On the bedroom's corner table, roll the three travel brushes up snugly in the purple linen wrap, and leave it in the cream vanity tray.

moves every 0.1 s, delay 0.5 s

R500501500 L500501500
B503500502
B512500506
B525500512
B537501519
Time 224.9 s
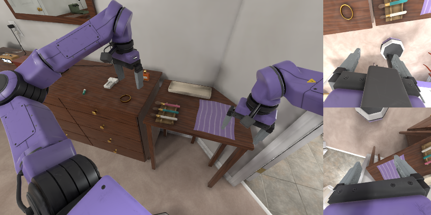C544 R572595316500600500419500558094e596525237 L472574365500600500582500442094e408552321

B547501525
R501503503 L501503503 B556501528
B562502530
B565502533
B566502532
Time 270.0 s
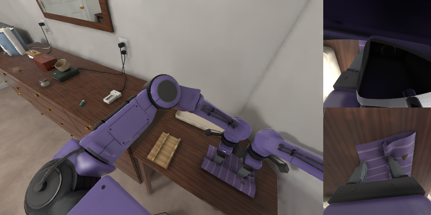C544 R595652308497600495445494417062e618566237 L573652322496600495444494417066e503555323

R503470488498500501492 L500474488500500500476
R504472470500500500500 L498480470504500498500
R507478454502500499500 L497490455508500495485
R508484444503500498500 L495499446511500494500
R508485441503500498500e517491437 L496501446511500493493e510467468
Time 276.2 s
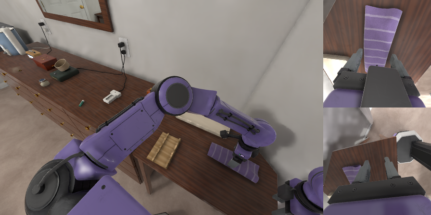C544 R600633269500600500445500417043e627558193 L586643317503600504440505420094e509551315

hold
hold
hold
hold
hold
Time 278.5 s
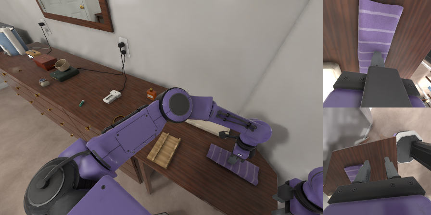C544 R600633269500600500445500417043e628558193 L583648313492599489442487420000e511560317

L507485510
L514488520e501507501
L517494524
L515499521
L509501513
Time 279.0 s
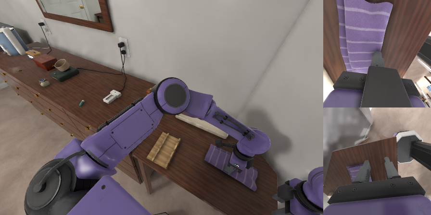C544 R600633269500600500445500417043e627558193 L576648304492599490442487420000e508554317

L504501506
hold
hold
hold
L499506497
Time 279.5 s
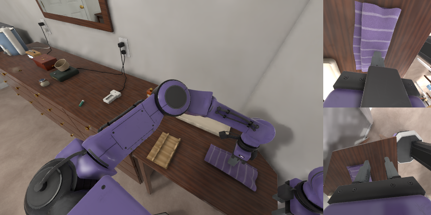C544 R600633269500600500445500417043e627558193 L581644311491599489442486420000e509556317

L498511495500501500500
L498516495
L499516496
L496512493
L491506488
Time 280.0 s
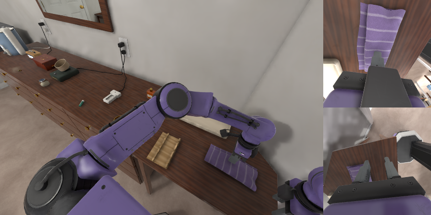C544 R600633269500600500445500417043e627558193 L582644313491599489442486420000e510557317

L486503482
L483504478
L482505477
R500502502500500500497 L482505477
R500504510499500501500 L483506478e494490502
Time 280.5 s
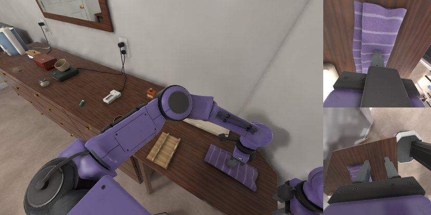C544 R600633269500600500445500417043e627558193 L581649310491599489441486420000e511559316

R499507520498500501495 L486503482
R497511535496500503500 L491493490
R496514548495500503494 L496485501499500501510
R495516556493500504500e489501568 L501485523498499501509
R494517559493500505494e485508567 L504491543497498502506
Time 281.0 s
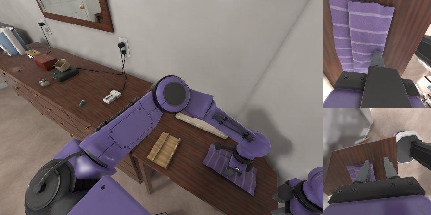C544 R600633270500600500445500417040e628558193 L574649301492599490441487420000e508552317

R493517559494500505500e480513565 L505498556497497502500
R493517557494500505500e476514559 L506502559497497502504
R494514547496500504500e477515549 L505503550497498502500
R496510534497500503500e481513535 L503502537498498502500
R498506519e489508519 L501501520499499501500
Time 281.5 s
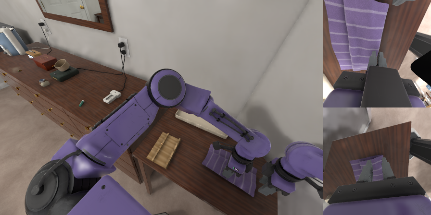C544 R599638288495600491445490417022e626556214 L572644302491599488442485420013e505549319

R499503508500500500497 L501500508
hold
L500501500
hold
hold
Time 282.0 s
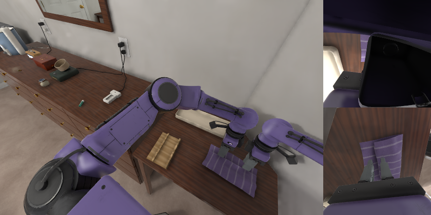C544 R596644308489598483446479418023e616563238 L574644323488598483445479419020e504558322

hold
R503505503499500501500 L503505504
R505510506 L505509508499500500500
R504516506498500501500 L506515508
R503518504 L504518506
R501518502 L502519503
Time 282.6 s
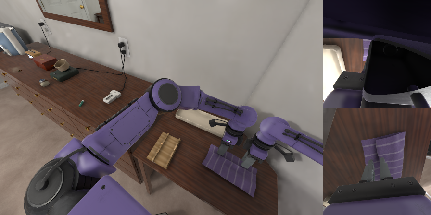C544 R596644310489598483446480418020e615564241 L574644324488598483445479419020e504559323

R500516500 L500517501
R500511500 L500511500
R500506500501500500508 L500506499501500500509
R499506498502500499500 L499505498502500499500
R499507497503500498509 L498506497503500499509
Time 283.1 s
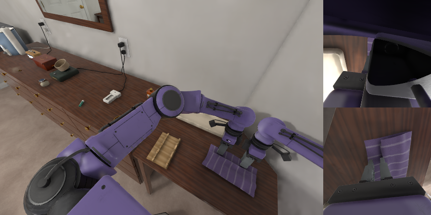C544 R598650311488597481446477419020e613567243 L576649327488598482446478419020e506564322

R497506495504500497500 L497505496504500498500
R497507494504500497508 L496506495504500498509
R497506493504500497500e508498489 L496505494504500498500
R497506494504500498508 L496505494503500498509
R497505494503500498500 L496505494503500498500
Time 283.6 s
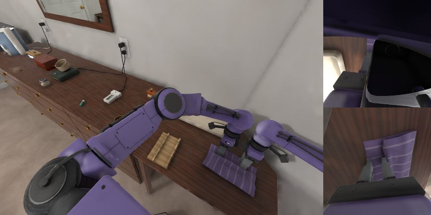C544 R598652312489598483446480418036e614569245 L576652327489598484445481418037e508566322

R496505494503500498509 L496505495503500498508
R496505494 L496504494502500499500
R497505494501500499508 L496504495501500499508
R497504494 L496504495501500500500
R497504494500500500507 L496504495501500500508
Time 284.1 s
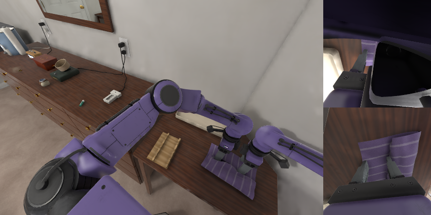C544 R597652310494599492445490417053e617566240 L575652325494599492445489417056e505559323

R497504494 L496503494
R497504494500500500510 L496503494500500500510
R496504494500500500500 L496503494
R496504495500500500500 L496503495500500500500
L497503496
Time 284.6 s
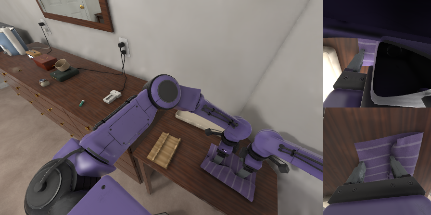C544 R595652307497600495445494417077e618565237 L573652323497600496445495417080e503555323

R499502497499500501493 L498502498500500501492
R501497500 L501496501499500501500e497501503
R502490501499500501490 L502488502499500501490
R503479499499501500490 L501479496500500500490
R503471490499500500497 L498475484502501499460
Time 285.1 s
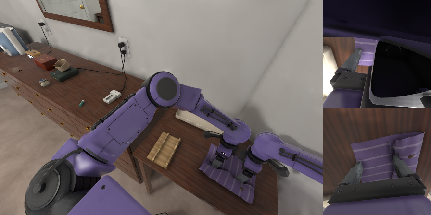C544 R593652305498600497445496416087e619564235 L572652320498600497445496417090e503553323

R505471473500500500500e511482471 L495481465505501497463
R507478456501500499500e517486455 L494491450507501495469
R510483446502500499500 L493499442508501494500
R510485443502500499500 L493501443508502494489
R510486444502500499500 L493502453507502495500
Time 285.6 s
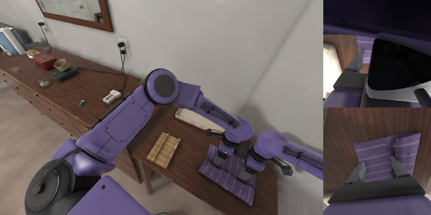C544 R594647304498600496445495417067e619562233 L572647319497600497445496417058e501551322

R508487448 L494502466505501497500
R507490457501500499500 L497502481503500498500
R505493468 L499501492
R503497482
hold
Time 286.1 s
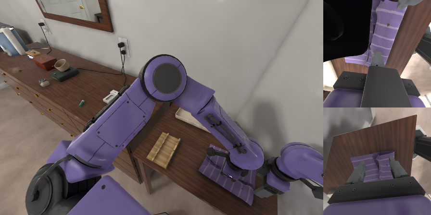C544 R597637285499600499445498417067e625555214 L569644298505600508443510418000e503537313

hold
hold
hold
hold
hold
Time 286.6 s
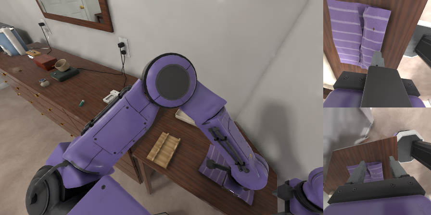C544 R600633269500600501445501417067e627556193 L568644291508599512443514419000e506532305

R500503509e501501508 L495504493500500500528e500498498
R500505519501500499500 L491507486501499500540e501496493
R500508533 L487510481501498499540e503494488
R500510543 L487510482501498499518e503496490
R500512552502500499500 L491507488e501497495
R498513557502500499505 Le500499499
R494514557502500499500
